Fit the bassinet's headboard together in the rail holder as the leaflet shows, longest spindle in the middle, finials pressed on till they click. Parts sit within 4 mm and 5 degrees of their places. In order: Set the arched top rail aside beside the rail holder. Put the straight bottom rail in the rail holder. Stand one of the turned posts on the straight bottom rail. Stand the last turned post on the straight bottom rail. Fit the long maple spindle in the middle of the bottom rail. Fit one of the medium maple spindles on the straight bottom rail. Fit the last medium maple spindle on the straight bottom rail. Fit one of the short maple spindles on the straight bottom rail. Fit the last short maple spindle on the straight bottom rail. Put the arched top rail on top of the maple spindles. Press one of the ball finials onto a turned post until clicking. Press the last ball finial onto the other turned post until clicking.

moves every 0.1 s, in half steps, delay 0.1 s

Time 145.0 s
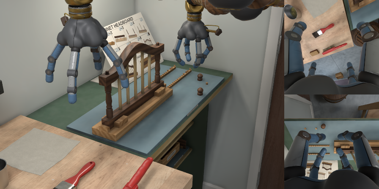C526 R557649631500600500403500477062t500460678i541500678m500541679r460500679e581562531 L463606493500600500520500598195t500610679i610500679m500390679r390500679e545529429

R549574527e493558520
R537566520
R527556515
R516540509
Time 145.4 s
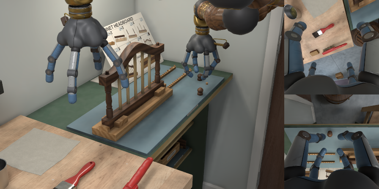C526 R566665637500600500403500477062t500460678i541500678m500541679r460500679e579574535 L463606494500600500520500598195t500610679i610500679m500390679r390500679e545528429

R508524504
R504512502
R502504502
hold
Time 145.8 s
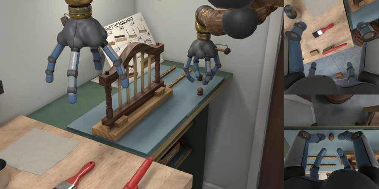C526 R568670637500600500403500477062t500460678i541500678m500541679r460500679e579578537 L463606493500600500520500598195t500610679i610500679m500390679r390500679e545529429

hold
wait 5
R504516502t500501500i499500500m500498500r502500500
R504534502t500507500i493500500m500493500r507500500
R504546502t500502500i499500500m500499500r501500500e508532504
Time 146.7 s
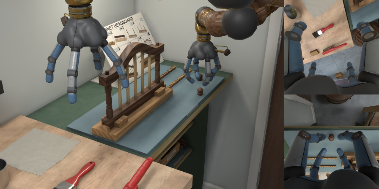C526 R568672637500600500403500477060t500460678i540500678m500540679r460500679e579578537 L463606493500600500520500598195t500610679i610500679m500390679r390500679e545528429

R502548504t500503499i494500498m500494498r506500498
R504544502t500501500i498500500m500498500r502500500
R504532502t500503501i497500501m500496501r504500501
R502518502t500503501i498500501
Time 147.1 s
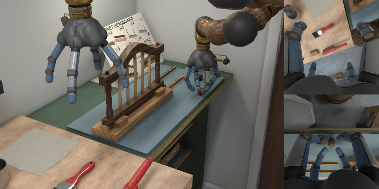C526 R568682637500600500403500477051t500464678i535500678m500535678r465500678e580584538 L463606493500600500520500598195t500610679i610500679m500390679r390500679e545528429

R502504502t500504500i496500500m500496500r504500500
Rt500503499i496500499m500495498r504500498
Rt500506498i490500497m500490496r510500496
Rt500504500i497500500m500496500r503500500
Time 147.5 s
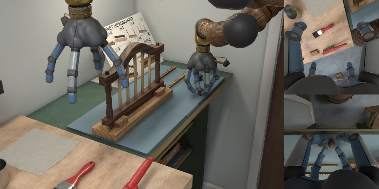C526 R568684637500600500403500477042t500468678i531500678m500530678r470500678e580585538 L463606493500600500520500598195t500610679i610500679m500390679r390500679e545528429

Rt500503501i497500501r502500502
Rt500502501i499500502m500500502r500500502
Rt500504501i497500501m500497501r503500501
Rt500505500i495500500m500496500r505500500
Rt500505500i494500500m500495500r505500500
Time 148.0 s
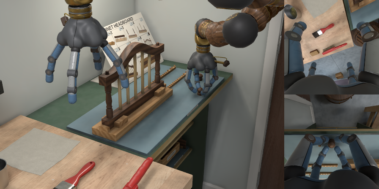C526 R568684637500600500403500477033t500474679i527500679m500527679r473500679e580585538 L463606493500600500520500598195t500610679i610500679m500390679r390500679e545529429

Rt500505500i494500500m500495500r506500500
Rt500505500i494500500m500495500r506500500
Rt500503500i497500500m500499500r503500500
Rt500507496i489500494m500488494r511500494
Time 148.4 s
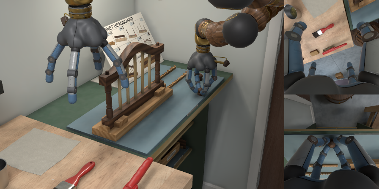C526 R568683637500600500403500477024t500479679i521500680m500522680r478500680e580585538 L463606493500600500520500598195t500610679i610500679m500390679r390500679e545528429

Rt500514491i478500486m500478486r522500486
Rt500519487i471500480m500470480r529500480
Rt500518489m499472482
R502494502i472501482r527499482
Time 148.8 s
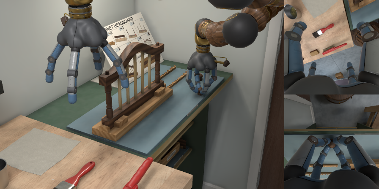C526 R568684637500600500403500477020t500481678i520499679m501520678r480500678e580585538 L463606493500600500520500598195t500610679i610500679m500390679r390500679e545529429

R502486502r527499483
R502474500
R502464500
R498450498e499476490
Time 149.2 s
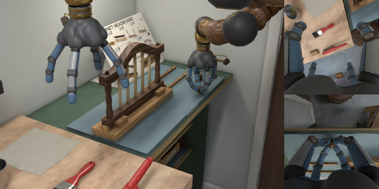C526 R568680637500600500403500478019t500481678i520499678m501520678r481500678e580584538 L463606493500600500520500598195t500610679i610500679m500390679r390500679e545529429

R492440492e501468486
R479434483e503456480
R469432476
R458432466
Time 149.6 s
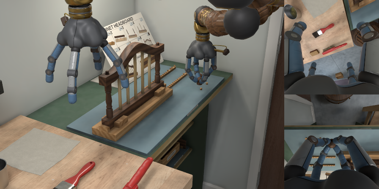C526 R565668635500600500403500477019t500481678i520499678m501520678r481500678e580576535 L463606493500600500520500598195t500610679i610500679m500390679r390500679e545529429

R448434459
R441436453
R439438451e523456473
R439438451
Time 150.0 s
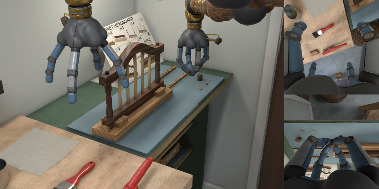C526 R554653626500600500403500478019t500481678i520499678m501520678r481500678e583563529 L463606493500600500520500598195t500610679i610500679m500390679r390500679e545529429

R437438451i472502482m498473483r527498483
R437436451
R439438453
R439438453
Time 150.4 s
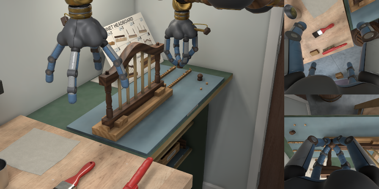C526 R540640615500600500403500478019t500481678i520500678m501520678r481500678e588553524 L463606493500600500520500598195t500610679i610500679m500390679r390500679e545529429

R437436451
R437436451
R439438451
R439438451
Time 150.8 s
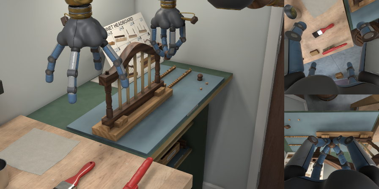C526 R526626604500600500403500478019t500481678i520500678m501520678r481500678e590545523 L463606493500600500520500598195t500610679i610500679m500390679r390500679e545528429

R437438451
R437440451
R435444449
R433456445
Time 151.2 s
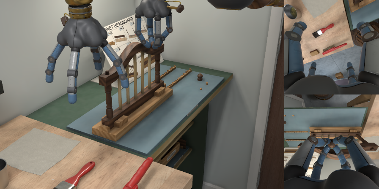C526 R511613593501600500403501478019t500481678i520500678m501520678r481500678e590538524 L463606493500600500520500598195t500610679i610500679m500390679r390500679e545528429

R431468446
R429482444i472503482m497473483
R427498442
R425514442
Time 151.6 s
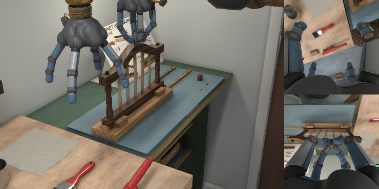C526 R496605580501600501403501478019t500481678i520500678m500520678r481500678e586536527 L463606493500600500520500598195t500610679i610500679m500390679r390500679e545528429

R427526444
R431532448
R437534451
R450528461
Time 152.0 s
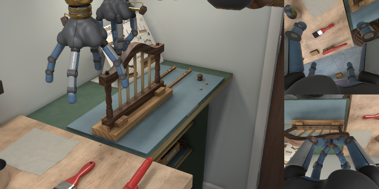C526 R479610568501600501403502478019t500481678i520500678m500520678r480500678e578540534 L463606493500600500520500598195t500610679i610500679m500390679r390500679e545528429

R464522470
R479514481
R489508491
hold
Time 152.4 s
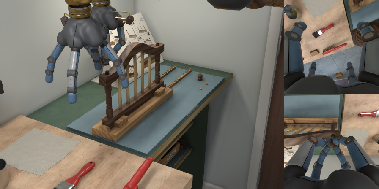C526 R470615560501600501403501477019t500481678i520500678m500520678r480500678e573543539 L463606493500600500520500598195t500610679i610500679m500390679r390500679e545528428

R502500502
hold
hold
hold
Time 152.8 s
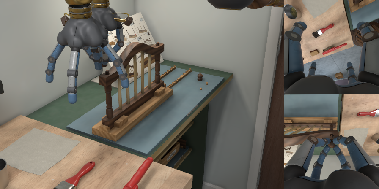C526 R469615560500600500403500477019t500481678i520500678m500520678r480500678e572543539 L463606493500600500520500598195t500610679i610500679m500390679r390500679e545528429

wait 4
R510506497
R516514495
R516518495
R512518497
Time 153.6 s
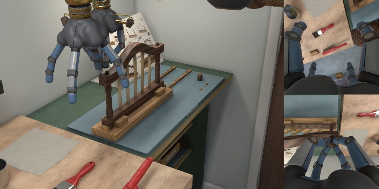C526 R470617559500600500403500477019t500481678i520500678m500520678r480500678e574544538 L463606494500600500520500598195t500610679i610500679m500390679r390500679e545528429

R508518500
R504516502
R504518502
R504518502
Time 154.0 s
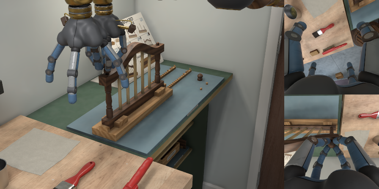C526 R471621558500600500403500477019t500481678i519500678m500520678r480500678e574546537 L463606493500600500520500598195t500610679i610500679m500390679r390500679e545528429

R504516502
R504522502
hold
R502520502i473500483m500473483r527500483
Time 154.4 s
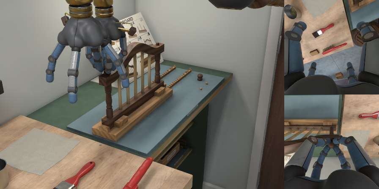C526 R471623558500600500403500477019t500482678i519500678m500520678r480500678e574547537 L463606493500600500520500598195t500610679i610500679m500390679r390500679e545528429

hold
hold
R504510502
R504500502
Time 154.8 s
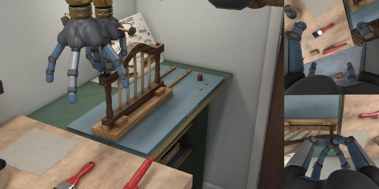C526 R471623558500600500403500478019t500481678i519500678m500520678r481500678e574548537 L463606494500600500520500598195t500610679i610500679m500390679r390500679e545529429

R504492502
R504484502
hold
hold
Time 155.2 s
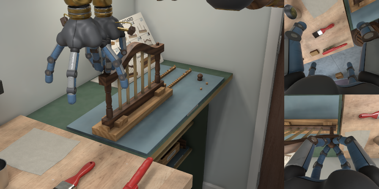C526 R471622558500600500403500478019t500481678i519500678m501520678r480500678e574547537 L462607493500600500520500598195t500610679i610500679m500390679r390500679e545529429

R504494502
hold
hold
R504502502
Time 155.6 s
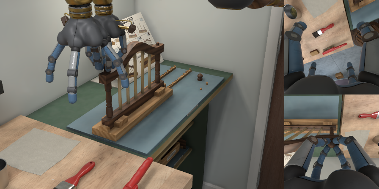C526 R471621558500600500403500477019t500481678i519499678m501520678r481500678e574546537 L463606493500600500520500598195t500610679i610500679m500390679r390500679e545528428

R504504502
R504504502
R504504502
hold
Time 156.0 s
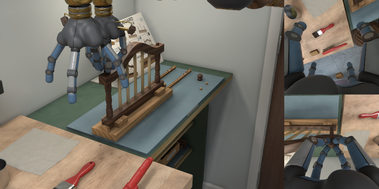C526 R471622558500600500403500477019t500481678i520499678m501520678r481500678e574547537 L463606493500600500520500598195t500610679i610500679m500390679r390500679e545528429

hold
R502498502
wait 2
Rt500514492i479501487m499479488r521499487
Rt500505497i492500496m500493496r507500496
Rt500499500i501500500m500501500r499500500
Rt500499500i501500500m500501500r499500500
Rt500498500i501500500m500501500r499500500
Rt500498500i502500500m500502500r498500500
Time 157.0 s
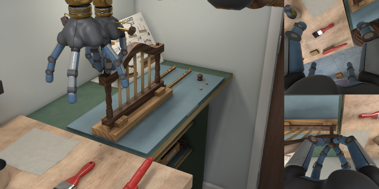C526 R471623558500600500403500477025t500478678i522500679m501523679r478500679e574547537 L463606493500600500520500598195t500610679i610500679m500390679r390500679e545528429

Rt500494500i506500500m500505500r494500500
Rt500492500i509500500m500509500r491500500
Rm500506500
Rr496500500
Rt500498500m499501500
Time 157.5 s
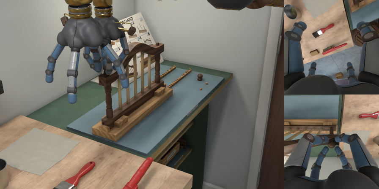C526 R471623558500600500403500477040t500471678i530500679m501530678r470500679e574547537 L463606493500600500520500598195t500610679i610500679m500390679r390500679e545528429

R504492502
R504484504
R508470508
R515458513
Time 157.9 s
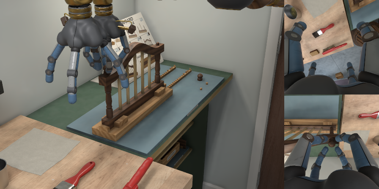C526 R471621558500600500403500477041t500469678i531500679m500530678r470500679e575546537 L463606493500600500520500598195t500610679i610500679m500390679r390500679e545528429

R525446527
R536438540
R547436554e512476491
R555440563
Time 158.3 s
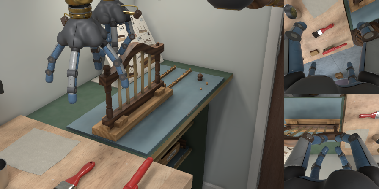C526 R477609565499600499403499477042t500469678i531500679m500530678r470500679e578540534 L463606493500600500520500598195t500610679i610500679m500390679r390500679e545528429

R560444571
R562446573
R564452575
R566460577
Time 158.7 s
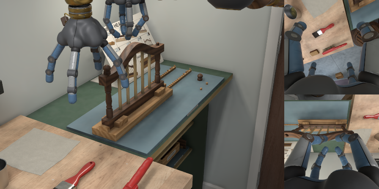C526 R490597580499600499403499477042t500469678i531500679m500530678r470500679e582533531 L463606493500600500520500598195t500610679i610500679m500390679r390500679e545528429

R568474579
R568488581
R568508581
R566526579
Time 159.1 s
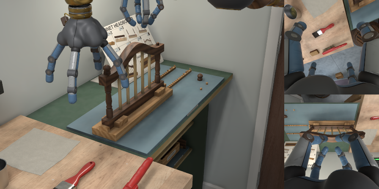C526 R504593596499600499403499477042t500469678i531500679m500530678r470500679e585528530 L463606493500600500520500598195t500610679i610500679m500390679r390500679e545528429

R564542577
R564550575
R562556573
R562558571
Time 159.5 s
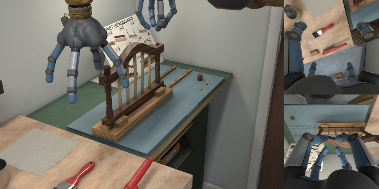C526 R517602612499600499403499477042t500469678i531500679m500530678r470500679e583531531 L463606493500600500520500598195t500610679i610500679m500390679r390500679e545529429

R560560569502500500500
R562560569
R560560569
R560558571
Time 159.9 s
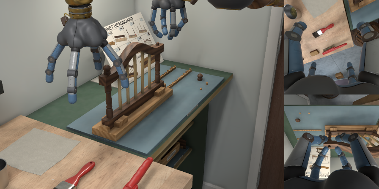C526 R530616627499600499403499477042t500469678i531500679m500530678r470500679e578536534 L463606493500600500520500598195t500610679i610500679m500390679r390500679e545529429

R560558571
R560558569
R560560569
R562560569
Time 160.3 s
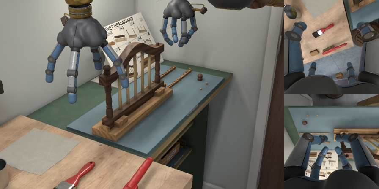C526 R543629642500600500403499477042t500469678i531500679m500530678r470500679e570543542 L463606493500600500520500598195t500610679i610500679m500390679r390500679e545529429

R560558569
R560558569e463552556 Le494504506
R560558569
R562560569
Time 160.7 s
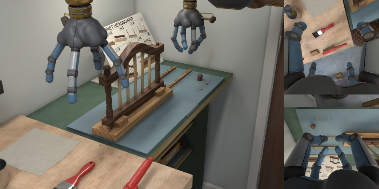C526 R555643657500600500403500477042t500469678i531500679m500530678r470500679e562552554 L463606493500600500520500598195t500610679i610500679m500390679r390500679e545528428

R560562567
R555564565
R549564558
R543562548e489558551
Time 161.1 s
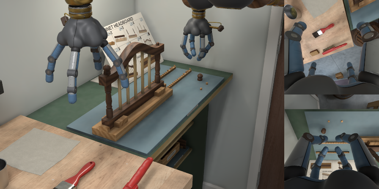C526 R567657671500600499403500477042t500469678i531500679m500530678r470500679e554563569 L463606494500600500520500598195t500610679i610500679m500390679r390500679e545528428

R532556534
R521546523
R511532511
R506520506
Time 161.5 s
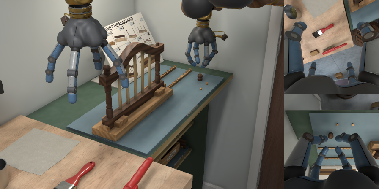C526 R573668678500600500403500477042t500469678i531500679m500530678r470500679e552573579 L463606493500600500520500598195t500610679i610500679m500390679r390500679e545528428

hold
hold
hold
hold
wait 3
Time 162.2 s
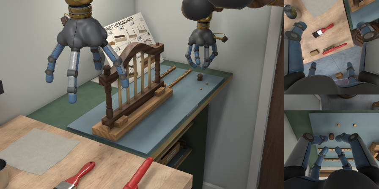C526 R573670678500600500403500477042t500469678i531500679m500530678r470500679e553575580 L463606493500600500520500598195t500610679i610500679m500390679r390500679e545528428

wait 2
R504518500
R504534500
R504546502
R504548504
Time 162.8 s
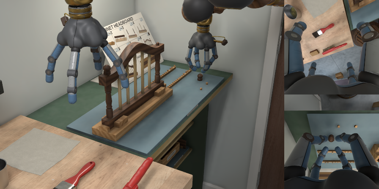C526 R573675678500600500403500477042t500469678i531500679m500530678r470500679e553577580 L463606493500600500520500598195t500610679i610500679m500390679r390500679e545528428

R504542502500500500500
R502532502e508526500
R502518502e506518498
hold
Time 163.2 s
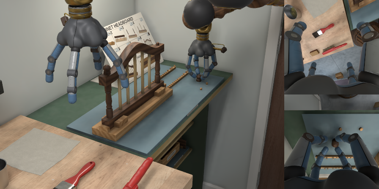C526 R574683678500600500403500477042t500469678i531500679m500531678r470500679e554582581 L463606494500600500520500598195t500610679i610500679m500390679r390500679e545528428

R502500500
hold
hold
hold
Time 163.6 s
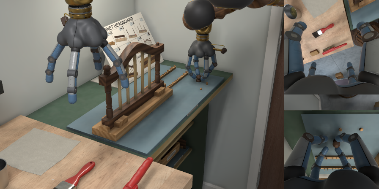C526 R573684678500600500403500477042t500469678i531500679m500531678r470500679e554583580 L463606493500600500520500598195t500610679i610500679m500390679r390500679e545528428

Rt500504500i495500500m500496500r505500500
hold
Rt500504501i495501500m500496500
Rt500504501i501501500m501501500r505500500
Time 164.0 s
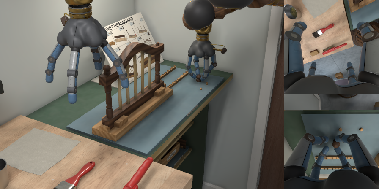C526 R573684678500600500403500477036t500473678i529499679m499529679r473500679e554583580 L463606493500600500520500598195t500610679i610500679m500390679r390500679e545528428

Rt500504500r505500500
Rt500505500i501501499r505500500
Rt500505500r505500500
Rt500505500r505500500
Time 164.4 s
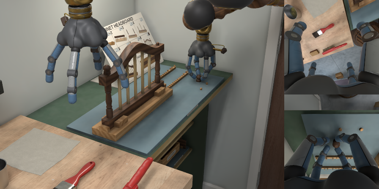C526 R573684678500600500403500477033t500478679i530500679m500530679r478500679e554583581 L463606493500600500520500598195t500610679i610500679m500390679r390500679e545528428

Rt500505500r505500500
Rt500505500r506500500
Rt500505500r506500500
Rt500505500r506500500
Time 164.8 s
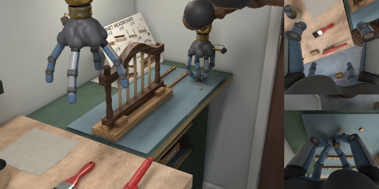C526 R573684678500600500403500477027t500484679i530500679m500530679r484500679e554583580 L463606493500600500520500598195t500610679i610500679m500390679r390500679e545528428

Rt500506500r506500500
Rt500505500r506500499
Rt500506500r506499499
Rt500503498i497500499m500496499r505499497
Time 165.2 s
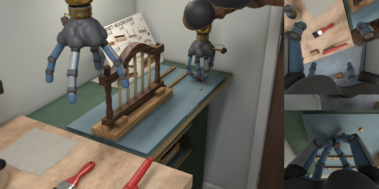C526 R573684678500600500403500477021t500489680i530500679m500530679r489502680e554583580 L463606493500600500520500598195t500610679i610500679m500390679r390500679e545528428

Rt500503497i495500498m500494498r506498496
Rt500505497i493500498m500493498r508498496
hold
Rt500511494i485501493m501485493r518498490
